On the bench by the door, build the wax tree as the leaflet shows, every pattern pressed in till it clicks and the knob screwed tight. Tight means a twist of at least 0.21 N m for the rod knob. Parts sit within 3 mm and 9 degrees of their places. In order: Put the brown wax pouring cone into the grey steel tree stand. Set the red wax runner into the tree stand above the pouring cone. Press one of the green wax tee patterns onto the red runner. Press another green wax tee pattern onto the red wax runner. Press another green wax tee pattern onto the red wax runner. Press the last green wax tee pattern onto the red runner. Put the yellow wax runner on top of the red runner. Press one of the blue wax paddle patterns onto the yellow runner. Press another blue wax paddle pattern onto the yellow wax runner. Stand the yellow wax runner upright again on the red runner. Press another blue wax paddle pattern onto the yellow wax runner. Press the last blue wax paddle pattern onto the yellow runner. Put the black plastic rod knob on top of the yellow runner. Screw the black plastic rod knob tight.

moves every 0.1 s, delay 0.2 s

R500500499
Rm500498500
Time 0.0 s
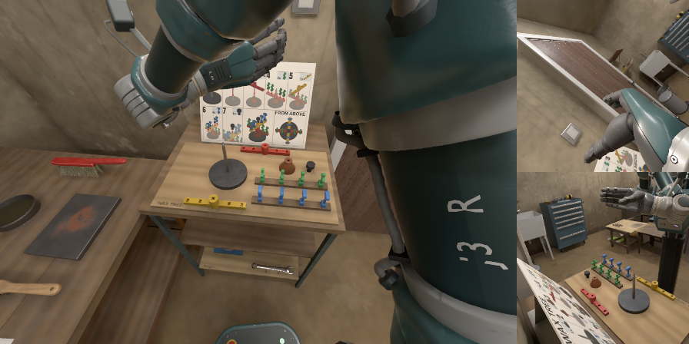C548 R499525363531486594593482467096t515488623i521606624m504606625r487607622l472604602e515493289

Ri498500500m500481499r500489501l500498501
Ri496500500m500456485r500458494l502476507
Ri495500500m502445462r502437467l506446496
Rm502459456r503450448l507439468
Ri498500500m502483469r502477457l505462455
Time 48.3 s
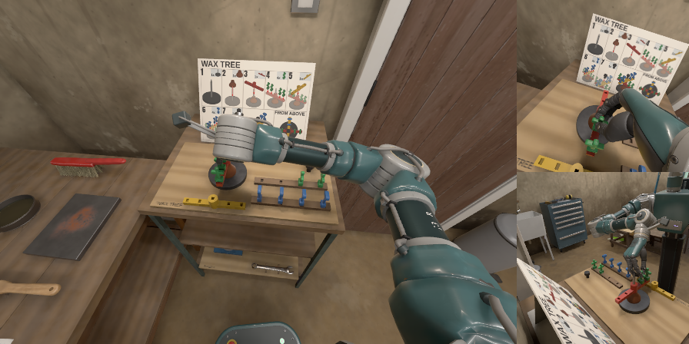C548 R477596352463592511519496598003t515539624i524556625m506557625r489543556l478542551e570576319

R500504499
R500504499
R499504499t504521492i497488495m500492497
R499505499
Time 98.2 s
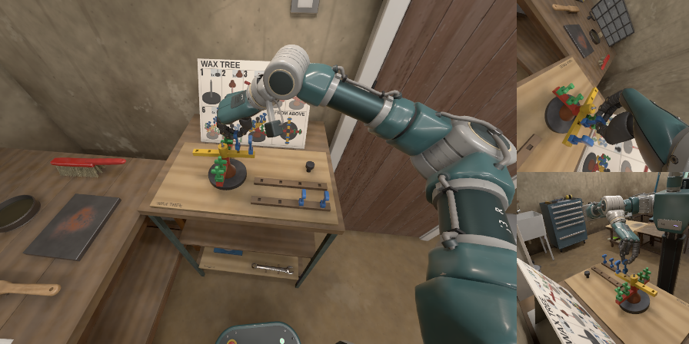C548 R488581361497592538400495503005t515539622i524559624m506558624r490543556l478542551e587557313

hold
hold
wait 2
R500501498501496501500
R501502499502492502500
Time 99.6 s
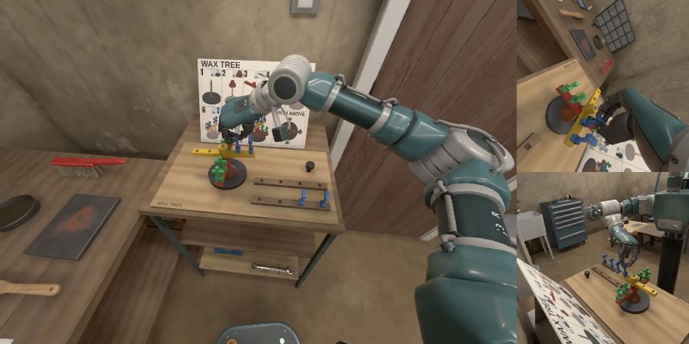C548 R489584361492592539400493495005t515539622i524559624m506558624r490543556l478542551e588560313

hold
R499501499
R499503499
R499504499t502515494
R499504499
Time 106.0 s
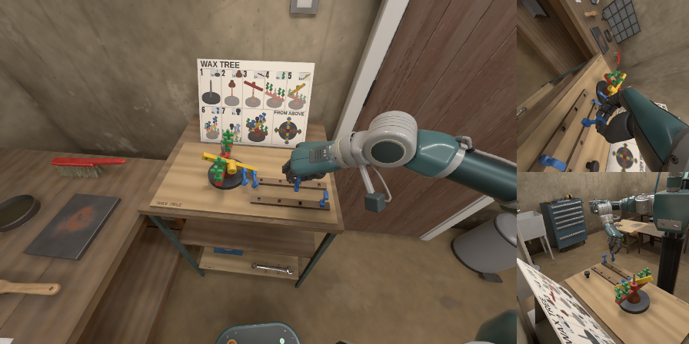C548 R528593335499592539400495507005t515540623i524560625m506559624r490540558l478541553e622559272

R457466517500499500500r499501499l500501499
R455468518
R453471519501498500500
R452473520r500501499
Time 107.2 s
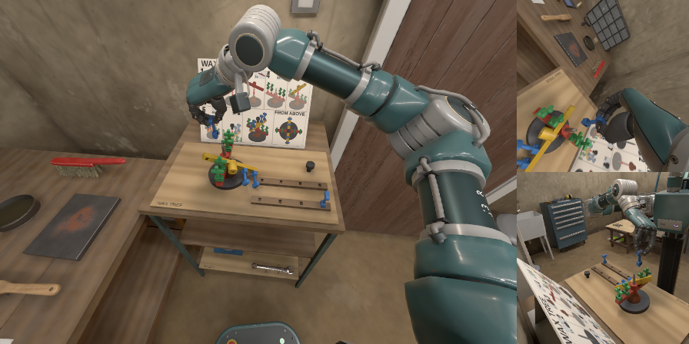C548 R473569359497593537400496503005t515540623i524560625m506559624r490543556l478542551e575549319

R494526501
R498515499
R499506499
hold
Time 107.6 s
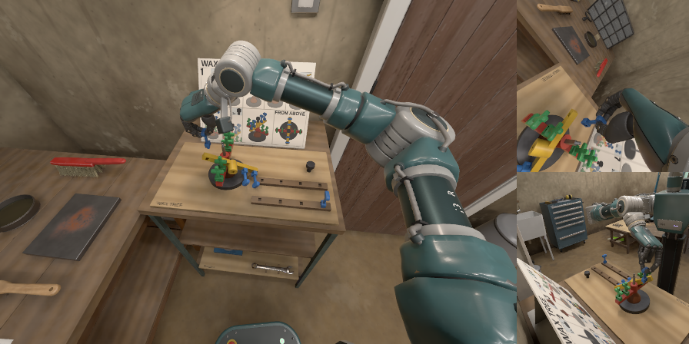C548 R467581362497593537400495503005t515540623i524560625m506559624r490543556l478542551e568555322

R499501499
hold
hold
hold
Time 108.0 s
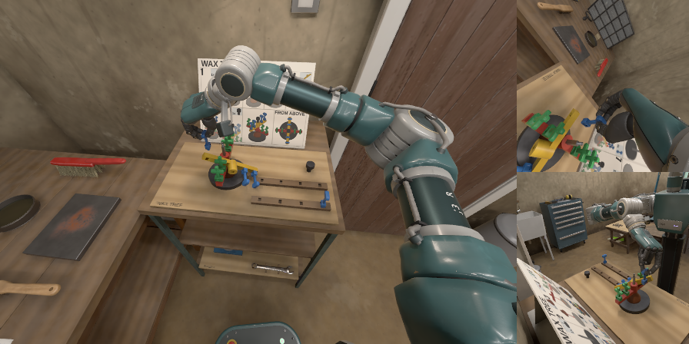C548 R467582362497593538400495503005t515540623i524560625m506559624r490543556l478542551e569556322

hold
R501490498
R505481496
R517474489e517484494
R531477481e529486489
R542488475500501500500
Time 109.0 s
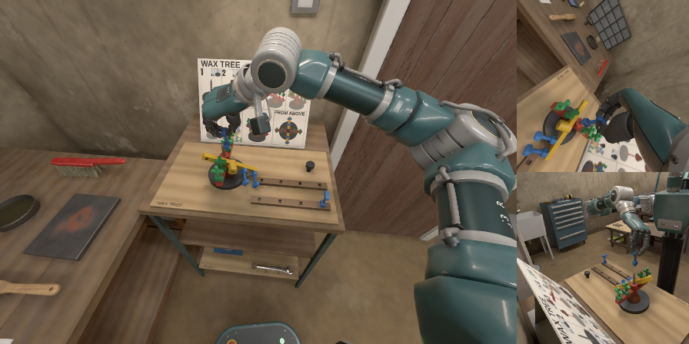C548 R485574352497592538400495505005t515540623i524560625m506559624r490543556l478542551e584552315

R541525475
R540529476499502500500
R538532478
R535536480e532509459
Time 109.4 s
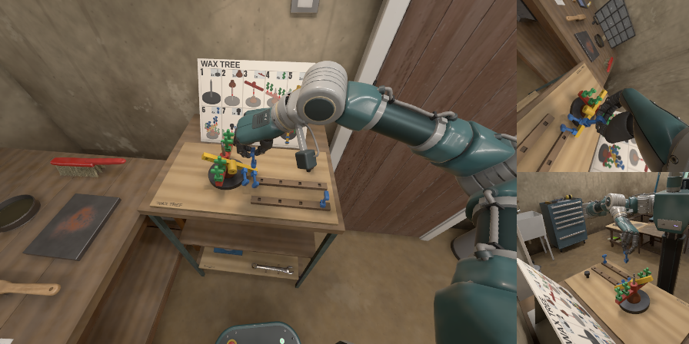C548 R503583342498592538400495506005t515540623i524560625m506559624r490543556l478542551e601558303

R530538481
R522536485
R514531490
R506522495500501499500
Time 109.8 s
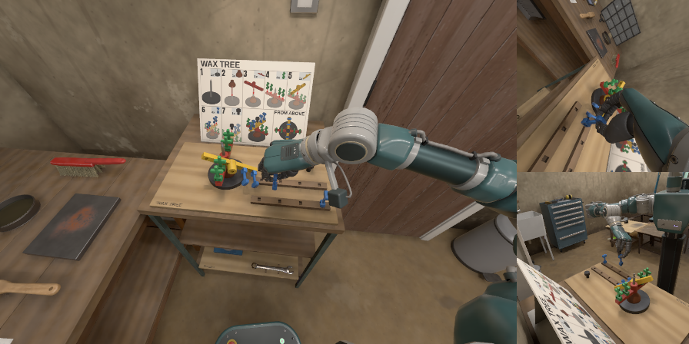C548 R516597335498593538400495507005t515540623i524560625m506559624r490543556l478542551e615562287

R502513498
R499505499
R499502499
hold
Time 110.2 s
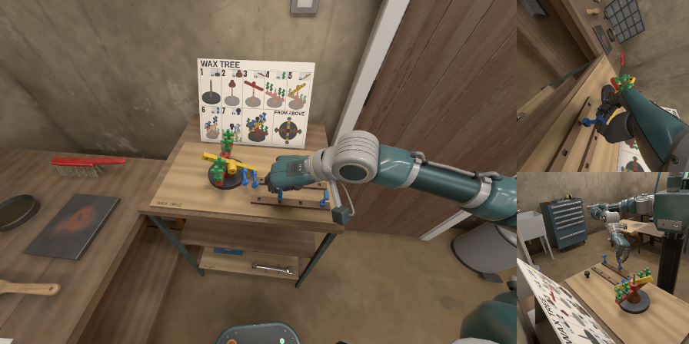C548 R519606333499593538400495508005t515540623i524560625m506559624r490543556l478542551e618565281

hold
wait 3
R500501499500497502500
R501502500501495503500
R502503500
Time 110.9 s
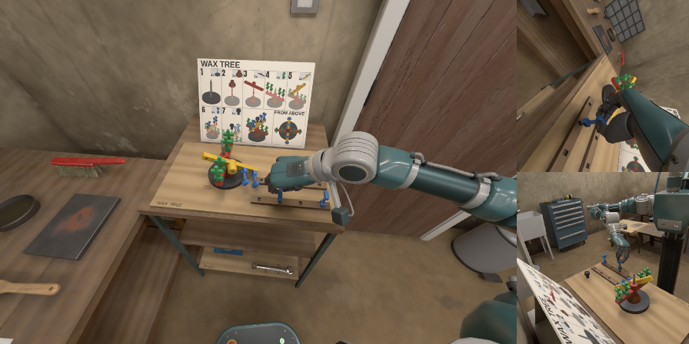C548 R519606333499593538400495508005t515540623i524560625m506559624r490543556l478542551e618565281

R500504500
R499505499
R499504499
R499504499
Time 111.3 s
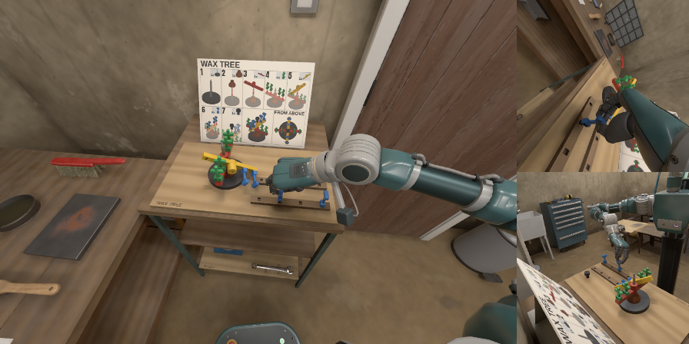C548 R520607334495592538400493504005t515540623i524560625m506559624r490543556l478542551e619565279

R499504499
R499503499
R499502499
hold
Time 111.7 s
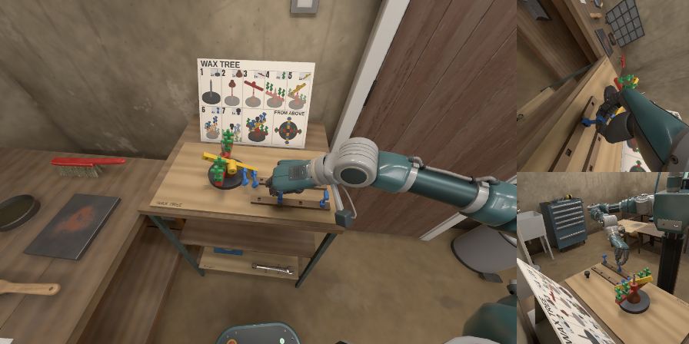C548 R520609334495592538400493504005t515540623i524560625m506559624r490543556l478542551e619566279

hold
Rt502516494i498490497
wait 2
Rt501508497i499495498m500496498
Rt500501500i501500500m500500501
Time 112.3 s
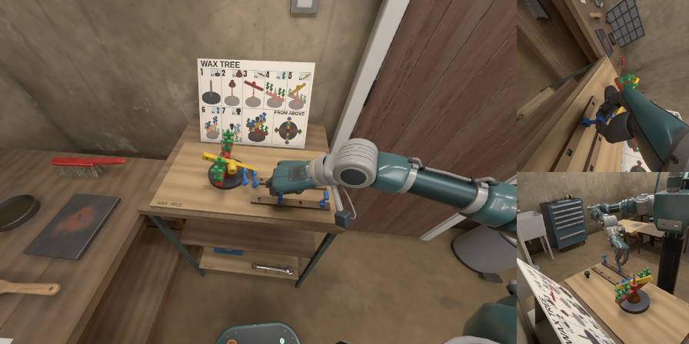C548 R520610334495592538400493504006t515539623i523560625m506559624r490543556l478542551e619566279

Rt500499500i500501500m500501500
R499501499t500499500i500502500m500502500
Rt500498500i500502500
Rm500502500
Rm500501500
Rt500497500r500500503l501498502
Rt500496500r500499504l500499503
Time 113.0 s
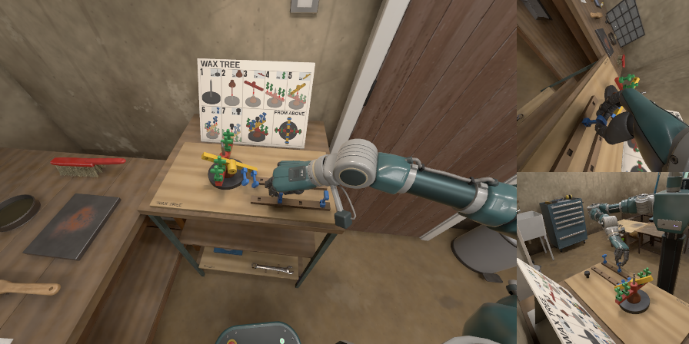C548 R520610334495592538400493504011t515536624i524562625m506562625r490543556l478542551e619566279

Rt500496500r500497504l501498505
Rt500497501m500501501r500498505l500499504
Rt500498501r500499505
Rr500500504l500500502
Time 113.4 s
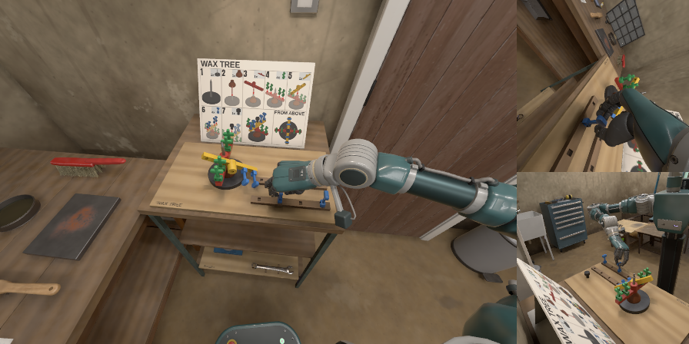C548 R520610334495592538400493504015t515532624i524562625m506562625r490540560l479540555e619566279

R499497499l500500502
R499489499r500500502
R498479499501499499500t500497500i500503500m500502500
R493474498504498497500t500494500i500507500m500506500l501500501
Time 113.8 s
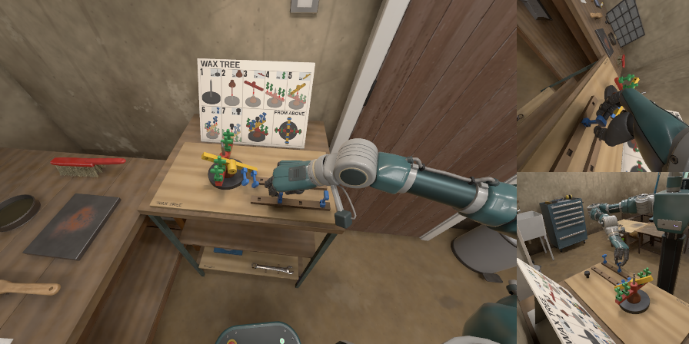C548 R520609334495592538400493504017t515531624i524562625m506563626r490540565l478540558e619566279

R487475497507497494500
R480479496510495490500
R476484496513493488500l500499500e481493530
R474489495514493487500
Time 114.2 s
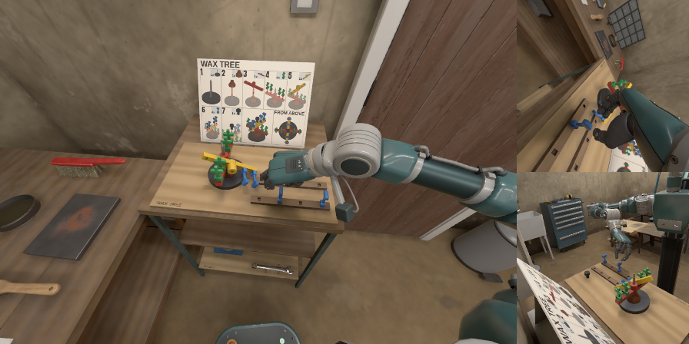C548 R517600333498590544400498501028t515525625i524569625m506569626r490540566l479540559e617564282

R474491495514493487500
R473492495514493487500
R472492496514493487500
R472493496514493487500
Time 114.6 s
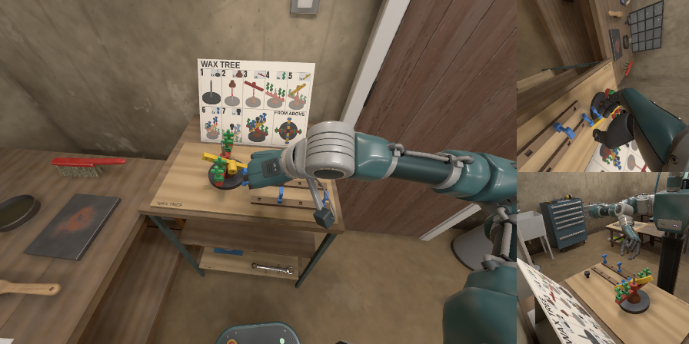C548 R508595333509579561402517492030t515525624i524569625m506569626r490540566l479539559e608562296

R472495497514493487500
R472496497515492487500
R471496497515492487500
R472496497514493487500
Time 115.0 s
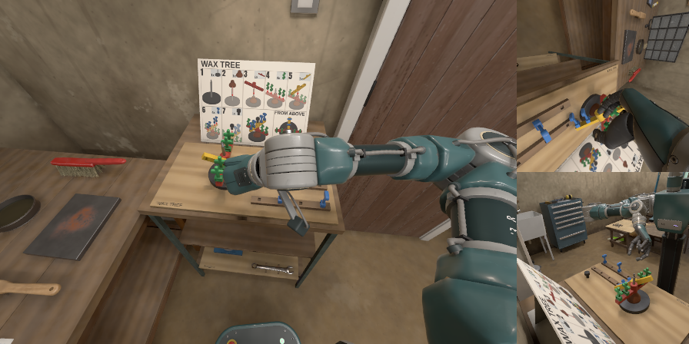C548 R497592332515563576408536488030t515525624i524569625m506569626r490540566l479539559e593559310

R472497498514493487500e457487520
R472498499514493487500e455485516
R471498500514493487500
R472499501514493487500
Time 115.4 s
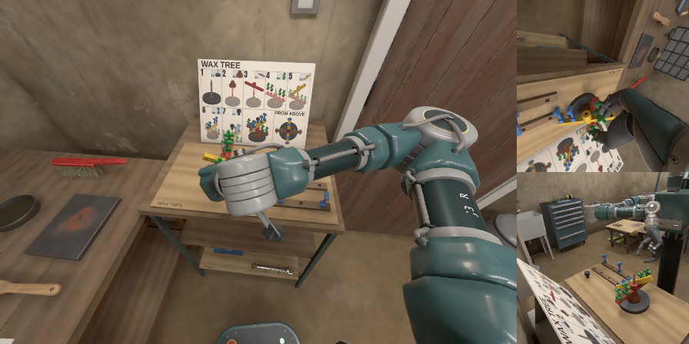C548 R486591332516544588417555488030t515525624i524569625m506569626r490540566l479539559e575556319

R472499502514493487500
R472502503514493487500
R472503505514493488500
R474506510512494490500
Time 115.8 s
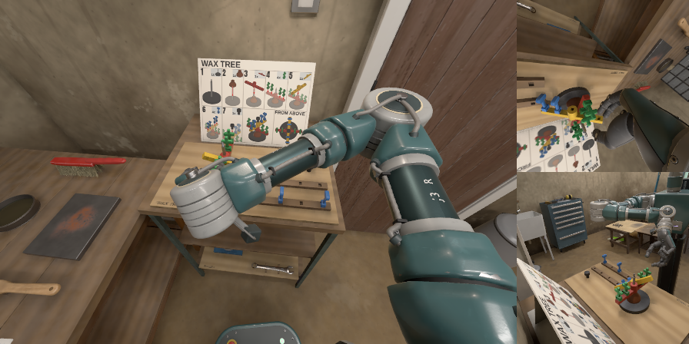C548 R475589334514523596430571493030t515525624i524569625m506569626r490540566l479539559e558550324

R478509514509495492500
R488512519
R497514520
R504512517
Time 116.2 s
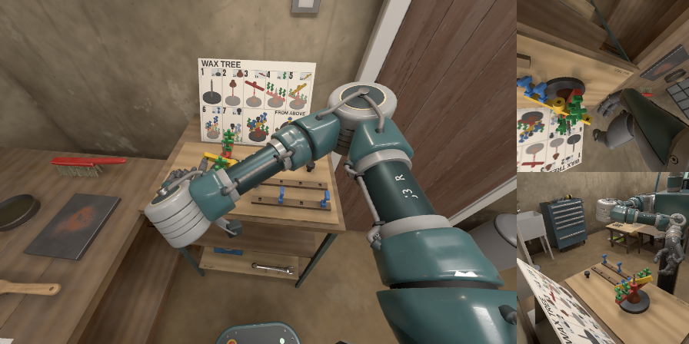C548 R466591339508507599440580500030t515525624i524569625m506569626r490540566l479539559e545548325

R504508510
R502503503
hold
hold
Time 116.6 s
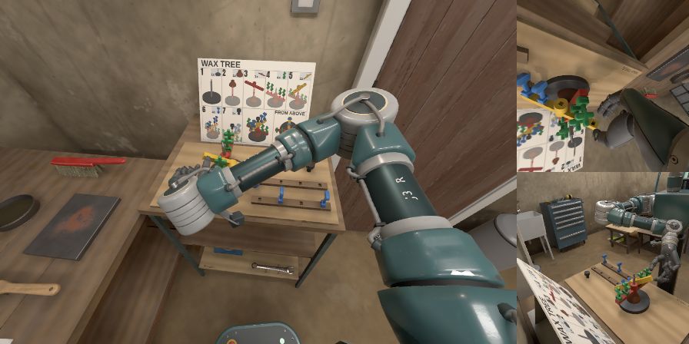C548 R466595345508507599440580499030t515525624i524569625m506569626r490540566l479539559e547550325

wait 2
R500501504500500499500
R501502508
R501502512
R501502512t500502500i500498500m500497500
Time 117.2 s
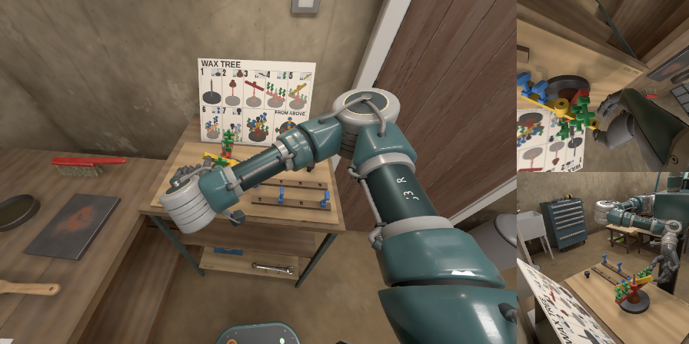C548 R467596346508507599441580499030t515525624i524569625m506569626r490540566l479539559e548550325

R500501511t501503499i500499500m500498499
R500501510t501509498i499497499m500496498r500500498l500501499
R500500506t501500500i500501500m500499500r500501500l500500501
Rt500503500i500499500m500498500r500500499l501500500
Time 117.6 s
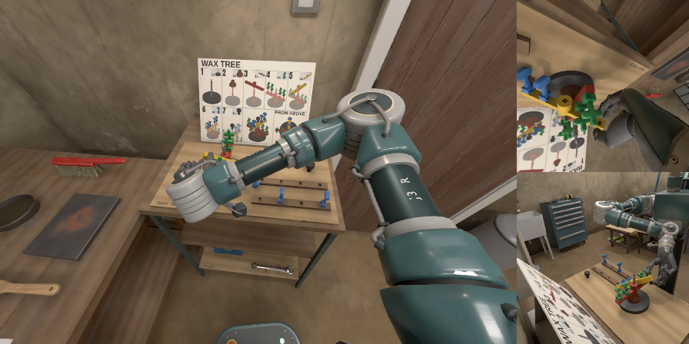C548 R467596351508507599441581499025t515527624i524568625m506567625r490540566l479539559e550551325

Rt500507498i500497499m500496499r500500497l501500498
Rt499499501i500500501m500499501r500500501l501500500
Rt500501501i500498501m500497501r500500501l500500501
Rt500495501i500498501m500502501
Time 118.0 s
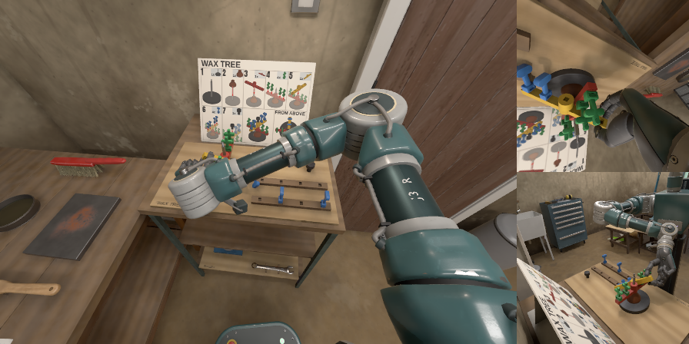C548 R467596352508507599441581499017t515533623i523566624m506564624r490540564l479539558e551551325

Ri500495500
Ri500494500
Ri500495500
Ri500494500
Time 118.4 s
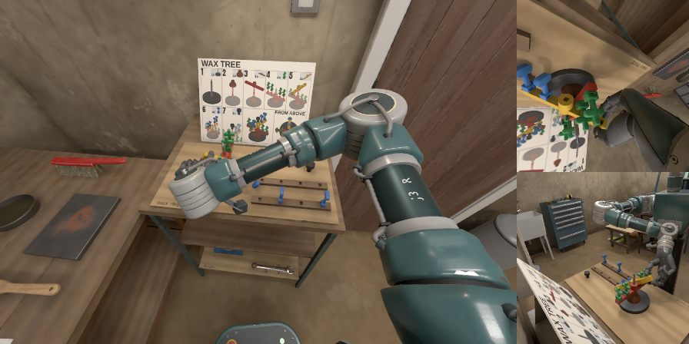C548 R467596352508507599441581499021t515528624i524563626m506566626r490540566l479539559e551551325

Ri500494500
Rt500502500i500498499m500498499
Rt501515496i499494497m500493497r500500499l500500499
Rt502527491i498489495m500488495r500500497l500500497
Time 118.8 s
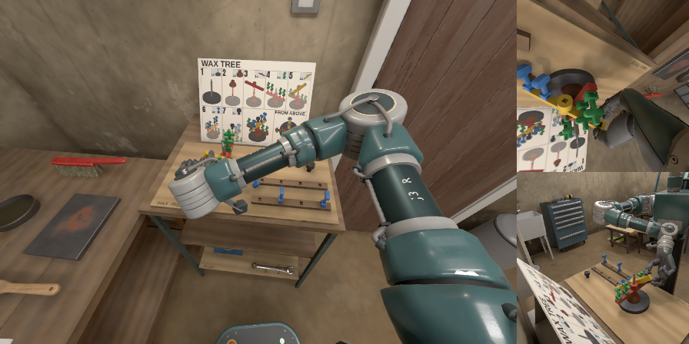C548 R467596352508507599441581499020t515527624i524558626m506566626r490540566l479539559e551551325

Rt503532487i497484493m499487494l501500497
Rt503528489i496482492m499490496r500500497
Ri496480492m499489496r500500497l501501498
Rl500500498
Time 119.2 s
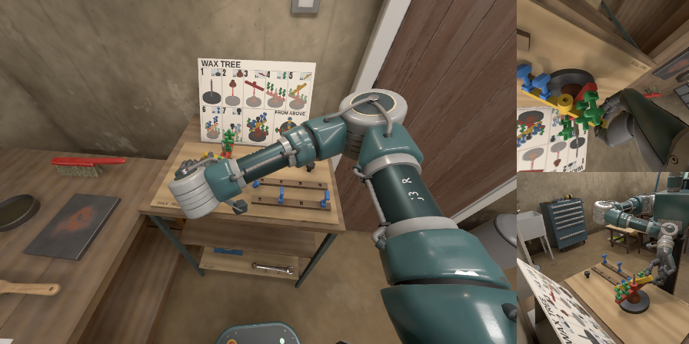C548 R467596352508507599441580499012t515532623i525559626m506560623r490540563l479539557e551551325

R500496499t504528488i496481492r500500497l500500498
R502493499t503529487r500500497l500500498
R503489499
R503489498t503529488r500501498l500501498
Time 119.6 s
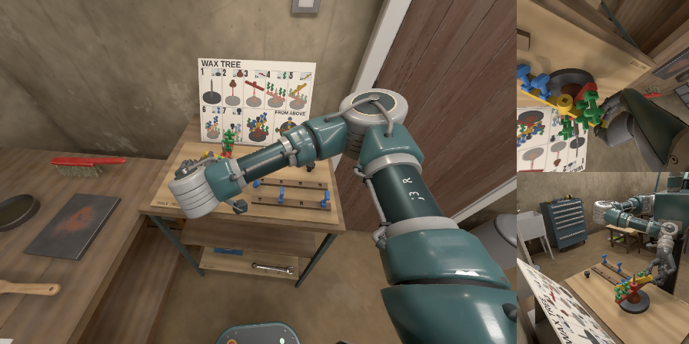C548 R468596352508507599441580499012t516531624i524559626m506559623r490540560l479539554e551551325

R503489498
R503490498e505491499
R502491499r499501499l500501499e504490499
R501492499e502493499
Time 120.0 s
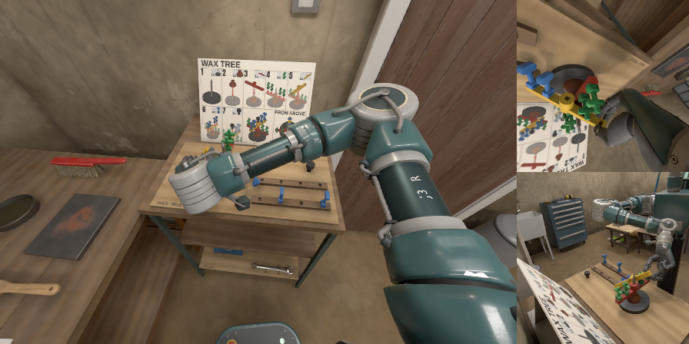C548 R469592352508507599441580499012t516532624i523559626m505559623r491541558l479540552e553548325

hold
Rt502528488r500501499l500501499
R499499499
hold
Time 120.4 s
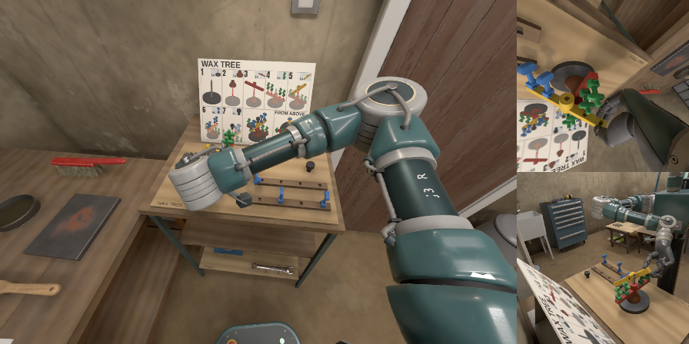C548 R470590352508507599441580499012t516532624i523559626m505559623r490541557l478541551e554546324

hold
R502493498
R504486498
R506480498
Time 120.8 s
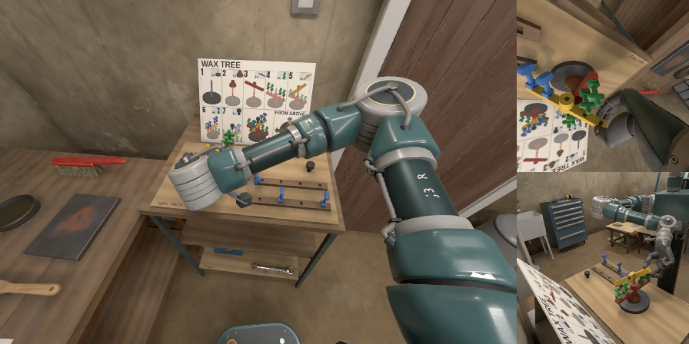C548 R470589352508507599441581499012t515532624i523559626m505559623r490542556l478542551e554545324

R506479498
R506477497
R506475496500501500500
R506472495498504504500
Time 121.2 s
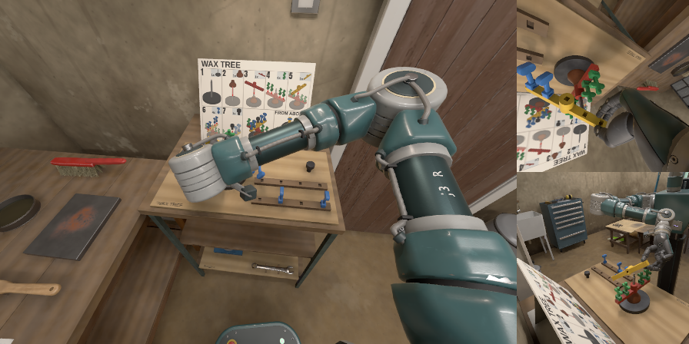C548 R473582351508507599441580499012t515532624i523559626m505559623r490542556l478542551e557542323

R505470494497508509500
R504472494496511512500
R503477495496512513500
R503481496496512514500
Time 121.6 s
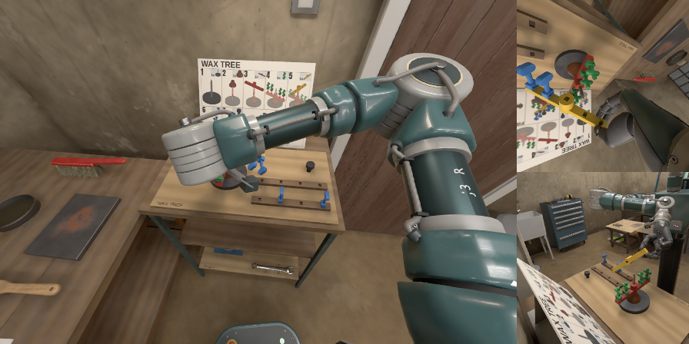C548 R475571350514511598434575501012t515532624i523559626m505559623r490542556l478542551e560537322

R503484497496512514500
R504486497496513514500
R503487497496513513500e499498500
R503489497496513513500e500498500
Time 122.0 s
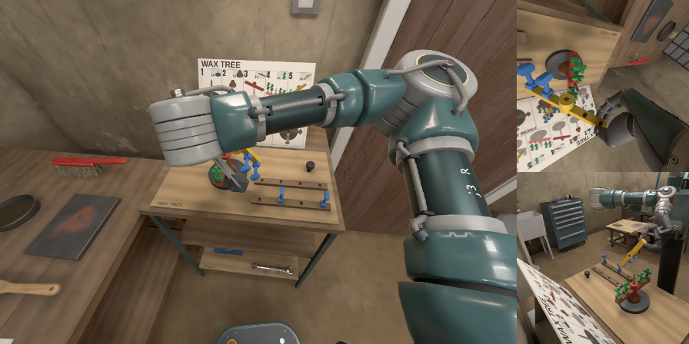C548 R478564348527521594422561509012t515532624i523559626m505559623r490542556l478542551e560536321

R502489497496512514500t501528489m500490495r500501500
R503490498495512514500
R503491498495512514500
R504492499496513513500
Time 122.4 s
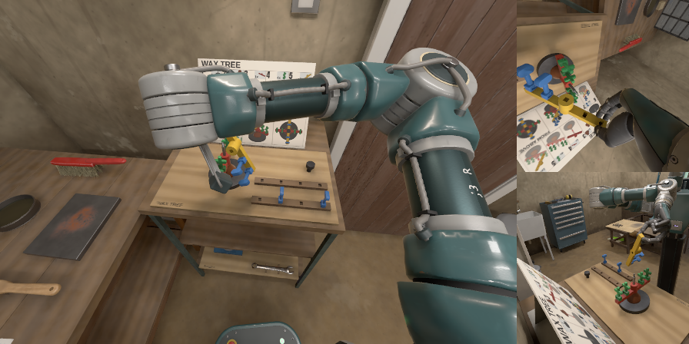C548 R480560347537533587413546520012t515532624i523559626m506559623r490543556l478542551e560535321

R503493498496513514500
R503494498495512514500
R503494499495512514500
R504494499496512513500
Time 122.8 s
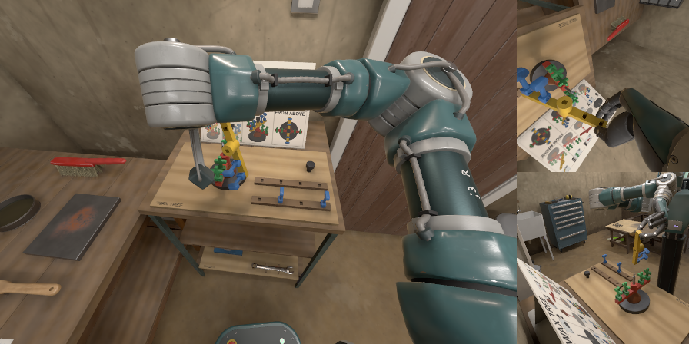C548 R482557347544547577410530533012t513531624i523558626m506559623r490543556l478542551e560537322

R503495499496512513500
R503496499495512514500
R504497500495513514500t504529488e507496498
R505497500496513514500e509491496
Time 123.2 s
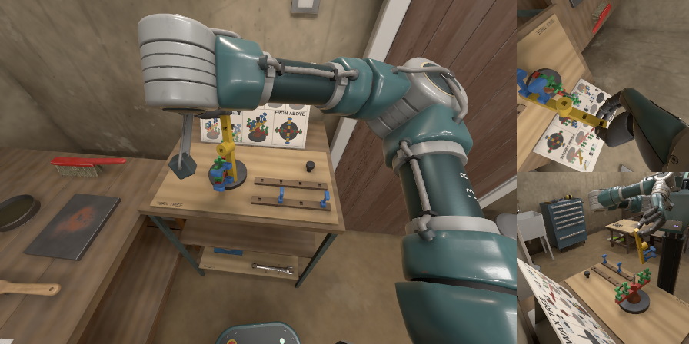C548 R484556346545560566413516546012t513531624i523558625m506559623r490543556l478542551e560539322

R504496500496513513500e508493497
R503498500495512514500e506502499
R503498500495511513500e507501499
R503499499497507508500
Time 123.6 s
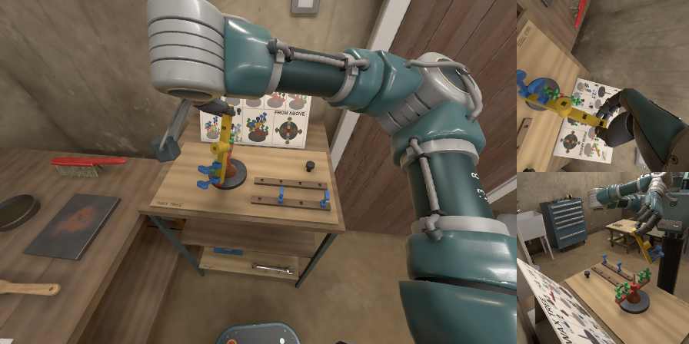C548 R486555347543573553420503560012t513532624i523558625m506559623r490543556l478542551e563537321

R501499499499503503500
Rt505529488m500489494
hold
hold
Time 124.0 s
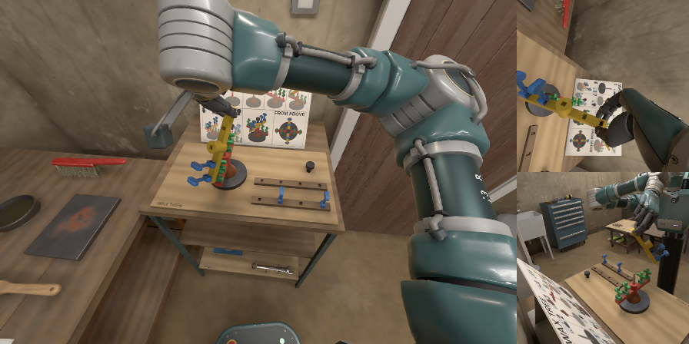C548 R487556347539579547426497567012t513532624i523558625m506559623r490543556l478542551e565538321

R501499499498505505500
R503499500497510511500
R505500501496512514500e511501497
R505501501495512514500e513495495
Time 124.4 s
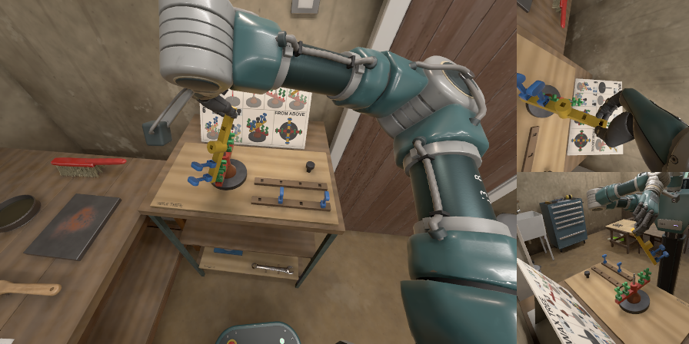C548 R487556347538581544429495570012t513531624i523558625m507559623r490543556l478542551e565538321

R505501500495512514500t506529488e512498496
R504501501495512514500e511505498
R505503501495512514500e508510499
R505503502495513514500
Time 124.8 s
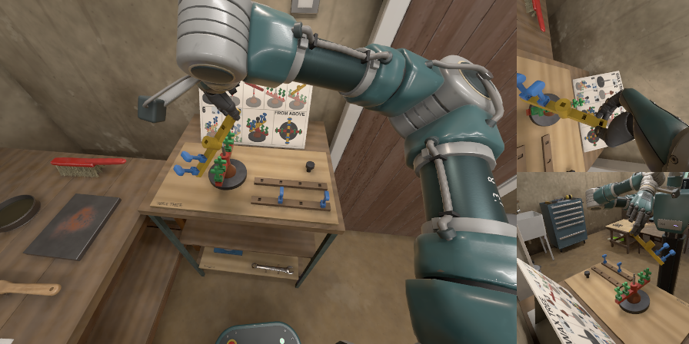C548 R489557347527590533443487581012t514531624i523558625m507559623r490543556l478542551e569537320

R505504502495513514500
R505504502495512514500
R506505502496512514500
R506507502496512514500
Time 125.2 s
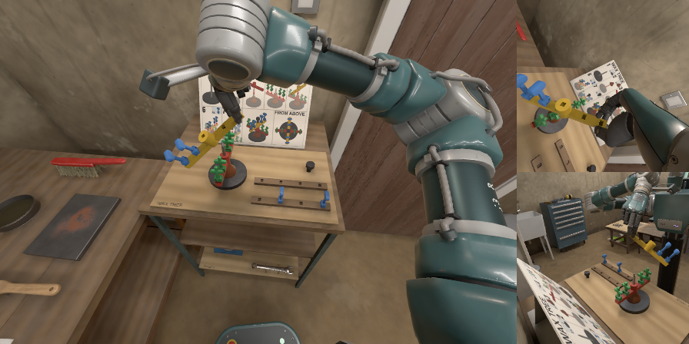C548 R491558348513596523462484591012t514531624i523558625m507559623r490543556l478542551e572542319

R506508503495513514500
R505509504495512514500
R505510504495512514500
R506512505495512514500
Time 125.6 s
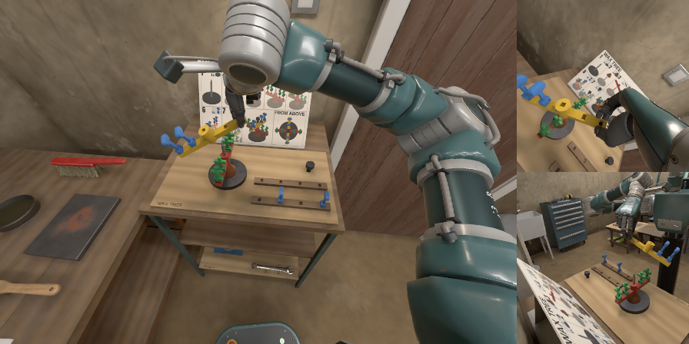C548 R493561349497599515481485597012t514531624i523558625m507559623r490543556l478542551e576547319

R506514505495513514500
R506516507495512513500
R506522510496510512500
R506527513497509510500t506529488e516520491
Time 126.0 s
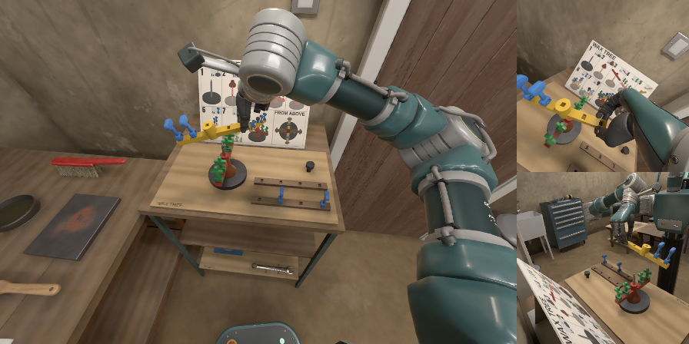C548 R495567351480597510501490599012t514531624i523558625m507559623r490543556l478542551e580555317

R505530514e513519492
R504529514500502502500
R501523510
R500512506
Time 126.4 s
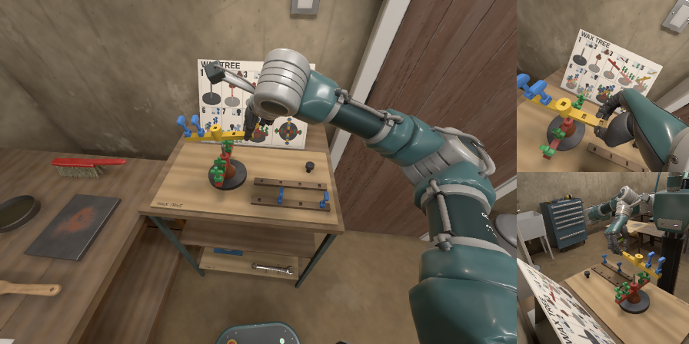C548 R497578357470595509511494599012t515531624i523558625m507559622r490543556l478542551e585563314

R499504502
hold
hold
hold
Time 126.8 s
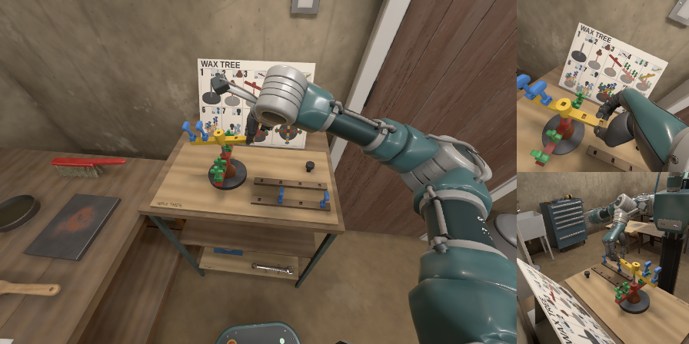C548 R497582360470595509511494599012t515531624i523558625m507558622r490543556l478542551e586566313

hold
R500500499499500502500
R500501499498500503500
R501502500498500505500
R500502501498500506500
R500503501497500507500
